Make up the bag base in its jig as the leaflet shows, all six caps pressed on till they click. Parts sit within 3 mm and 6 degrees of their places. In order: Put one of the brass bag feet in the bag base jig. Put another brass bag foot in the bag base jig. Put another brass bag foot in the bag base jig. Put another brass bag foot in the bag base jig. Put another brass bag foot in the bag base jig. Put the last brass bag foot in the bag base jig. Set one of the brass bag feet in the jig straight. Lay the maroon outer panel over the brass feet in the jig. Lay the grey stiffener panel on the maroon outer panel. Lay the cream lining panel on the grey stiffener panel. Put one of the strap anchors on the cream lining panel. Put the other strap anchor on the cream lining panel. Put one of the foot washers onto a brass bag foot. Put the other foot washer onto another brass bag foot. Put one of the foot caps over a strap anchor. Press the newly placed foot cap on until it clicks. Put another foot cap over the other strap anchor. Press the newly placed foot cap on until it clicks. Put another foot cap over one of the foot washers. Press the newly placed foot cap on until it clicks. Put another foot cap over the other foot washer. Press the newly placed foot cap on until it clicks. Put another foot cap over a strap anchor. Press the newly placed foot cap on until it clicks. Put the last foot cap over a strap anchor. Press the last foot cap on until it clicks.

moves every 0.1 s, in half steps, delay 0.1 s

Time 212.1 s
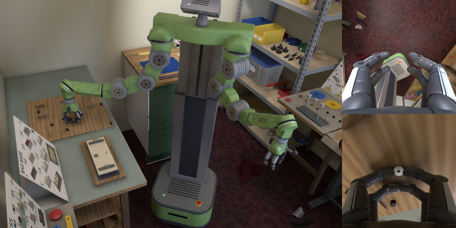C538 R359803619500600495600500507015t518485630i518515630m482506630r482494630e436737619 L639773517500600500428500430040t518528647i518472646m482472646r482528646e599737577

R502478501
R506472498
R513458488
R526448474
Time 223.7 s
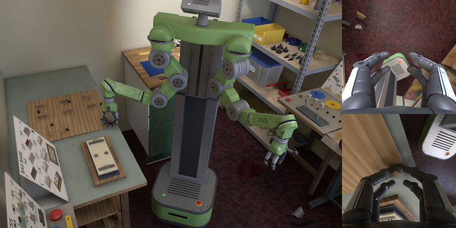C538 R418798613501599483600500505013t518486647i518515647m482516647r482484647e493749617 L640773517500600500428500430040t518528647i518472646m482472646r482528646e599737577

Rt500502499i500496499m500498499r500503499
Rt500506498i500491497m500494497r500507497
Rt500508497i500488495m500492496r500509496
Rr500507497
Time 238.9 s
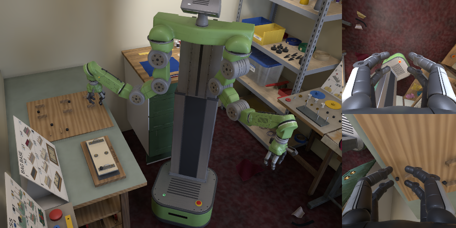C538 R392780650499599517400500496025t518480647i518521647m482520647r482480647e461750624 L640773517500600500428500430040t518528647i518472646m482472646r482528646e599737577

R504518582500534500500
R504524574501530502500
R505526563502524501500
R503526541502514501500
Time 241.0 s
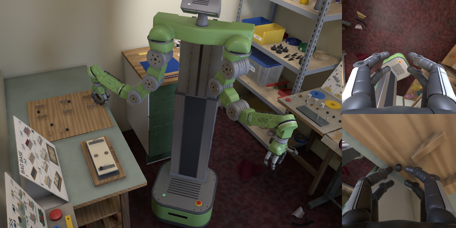C538 R394798672505598517404500528025t518480647i518521647m482520647r482480647e459756632 L640773517500600500428500430040t518528647i518472646m482472646r482528646e599737577

hold
R502500501t500503500i500496500m500497500r500503500
Rt500506500i500494500m500494500r500505500
Rr500505500
Rt500506500i500494500m500494500r500505500
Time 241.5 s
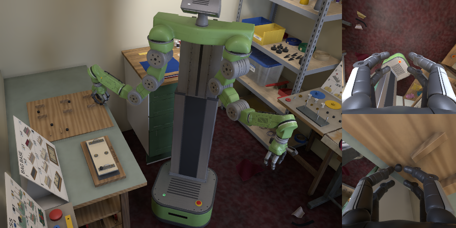C538 R394798672504598517404499528017t518484647i518517647m482517647r482483647e459756632 L640773517500600500428500430040t518528647i518472646m482472646r482528646e599737577

Rt500505500i500494500m500495500r500505500
Rt500503499i500496499m500497499r500503499
Rt500505497i500491496m500493497r500507497
Rt500506496i500489494m500492496r500508496
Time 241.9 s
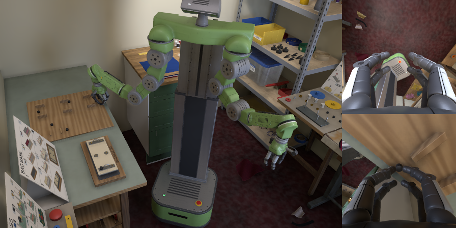C538 R394798672504598517404499528013t518486647i518515648m482511646r482488646e459756632 L640773517500600500428500430040t518528647i518472646m482472646r482528646e599737577

Rt500508497i500488495m500492497r500508497
Ri500489496
hold
hold
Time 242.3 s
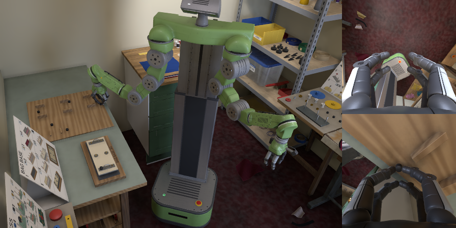C538 R394798672504598517404499528011t518487647i518514646m482506644r482493644e459756631 L640773517500600500428500430040t518528647i518472646m482472646r482528646e599737577

hold
R500488500
R499476498500498500500
R500458494500496500500
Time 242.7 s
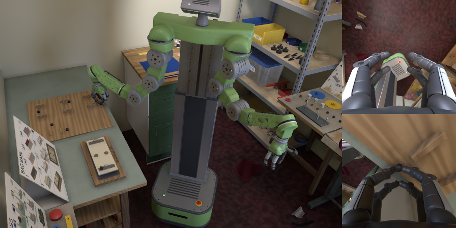C538 R394797672504598517404499528011t518487647i518514646m482506644r482493644e459756632 L639773517500600500428500430040t518528647i518472646m482472646r482528646e599737577

R501448487500492500500
R501446473500484500500
R500454456499476498500
R499466444499468498500
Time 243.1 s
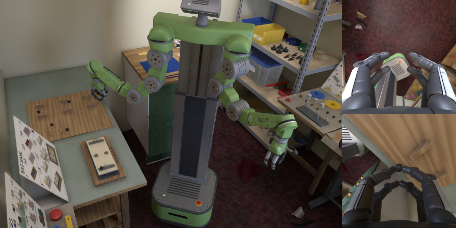C538 R394786668503598518402499519011t518487647i518514646m482506644r482493644e458754631 L640773517500600499428500430040t518528647i518472646m482472646r482528646e599737577

R497474438499464498500
R497480438500464500500
R498484440498464501500
R498488442498462499500
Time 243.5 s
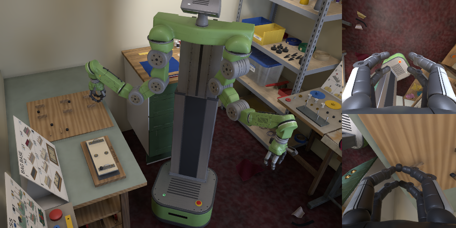C538 R393781655498598518400499494011t518487647i518514646m482506644r482493644e461752626 L640773517500600500428500430040t518528647i518472646m482472646r482528646e599737577

R498490442499462498500
R496494443500464500500
R496496443498464501500
R498498442498464501500
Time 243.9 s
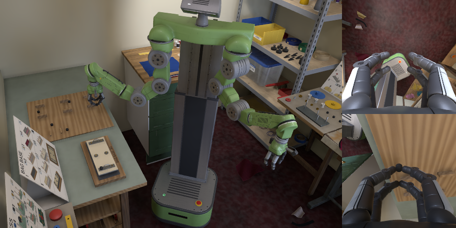C538 R392779643494598517406500467011t518487647i518514646m482506644r482493644e464752622 L640773517500600500428500430040t518528647i518472646m482472646r482528646e599737577

R498500442500464500500
R498500442499464498500
R498500442499464498500
R498500442498462501500
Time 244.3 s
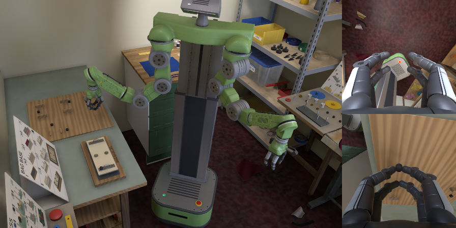C538 R391779630490598515418500443011t518487647i518514646m482506644r482493644e466752618 L640773517500600500428500430040t518528647i518472646m482472646r482528646e599737577

R500500442498462501500
R500498442498464501500
R500498442500464500500
R500498442500464500500
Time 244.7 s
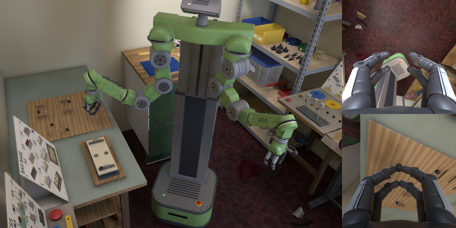C538 R391779617486598511436500423011t518487647i518514646m482506644r482493644e467753615 L640773517500600500428500430040t518528647i518472646m482472646r482528646e599737577

R502500441498462501500
R504500441498462501500
R504500441500464500500
R503498439499464498500
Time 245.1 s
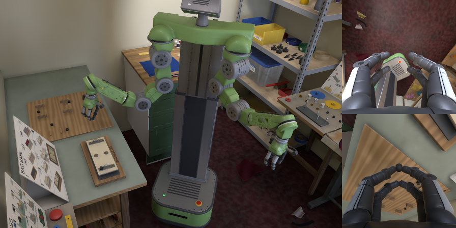C538 R391779604484598508460500408011t518487647i518514646m482506644r482493644e468753613 L640773517500600500428500430040t518528647i518472646m482472646r482528646e599737577

R505498438498464499500
R506498440498464501500
R508498440498462501500
R509498437500462500500
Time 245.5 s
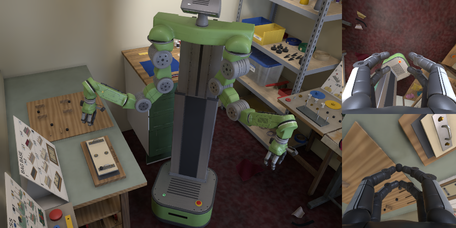C538 R392779591483598503485500401011t518487647i518514646m482506644r482493644e468753610 L640773516500600500428500430040t518528647i518472646m482472646r482528646e599737577

R509500437500464500500
R509500437498464501500
R511498437498464501500
R511498437500464500500
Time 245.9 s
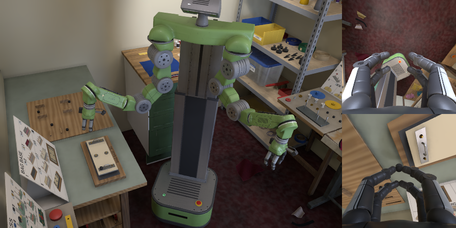C538 R394779576483598498513500401011t518487647i518514646m482506644r482493644e467753606 L640773516500600500428500430040t518528647i518472646m482472646r482528646e599737577

R513498436500464500500
R513498442498468501500
R512498453498472499500
R507498467498480499500
